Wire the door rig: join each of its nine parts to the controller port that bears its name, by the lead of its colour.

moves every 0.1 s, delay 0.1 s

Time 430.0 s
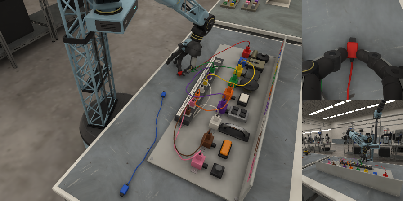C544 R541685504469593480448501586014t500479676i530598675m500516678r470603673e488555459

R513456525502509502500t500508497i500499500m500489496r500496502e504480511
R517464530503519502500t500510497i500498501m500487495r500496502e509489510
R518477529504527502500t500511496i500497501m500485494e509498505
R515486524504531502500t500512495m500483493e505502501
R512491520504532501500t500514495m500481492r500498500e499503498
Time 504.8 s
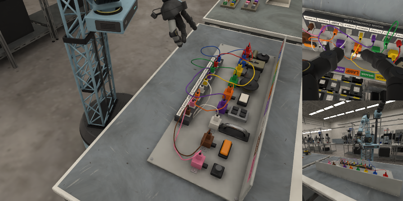C544 R533627482534589470542514589030t500472676i530625657m500526678r470625657e451476549

R510500519500504498500e502499507
R510500518500504498500e502499507
R510501519500504498500e503500507
R510501519499504498500
R510500519499504498500
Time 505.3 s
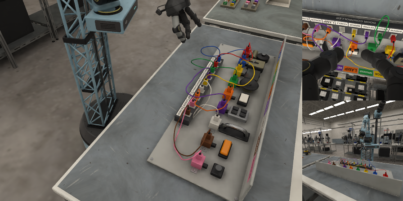C544 R538627492534588467549513586030t500472676i530625657m500526678r470625657e453476553

R511500520500503497500
R511500521501504495500
R511500521501504494500
R511500521501504495500
R512500522501504495500
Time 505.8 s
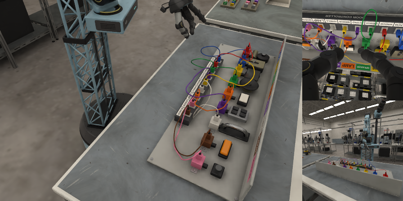C544 R544627503538585464556510583030t500472676i530625657m500526678r470625657e454476556

R516501529502502494500
R521501540503499493500
R524500547503496493500
R525499547502493496500
R522499540501491498500
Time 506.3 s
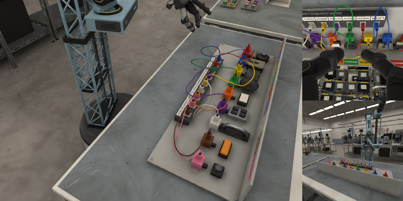C544 R553627519546582467557502582030t500472676i530625657m500526678r470625657e456476558

R516500529501492499500
R509500516501495500500
R504499507
hold
hold
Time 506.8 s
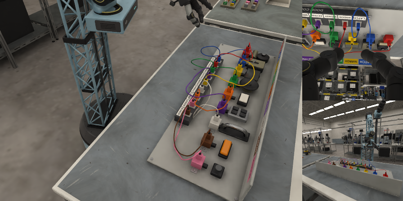C544 R560627532550582472548500588030t500472676i530625657m500526678r470625657e458476559

hold
hold
hold
hold
hold
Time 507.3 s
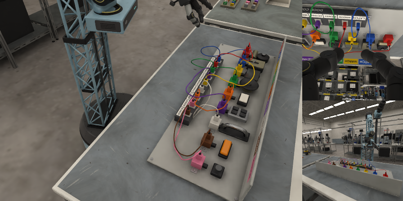C544 R560627532550582473548500588030t500472676i530625657m500526678r470625657e458476559

hold
hold
hold
hold
hold
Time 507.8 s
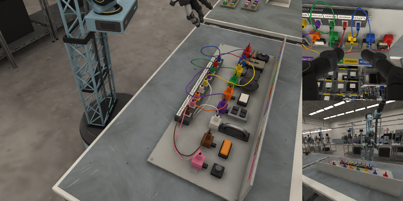C544 R560627532550582473548500588030t500472676i530625657m500526678r470625657e458476559

done
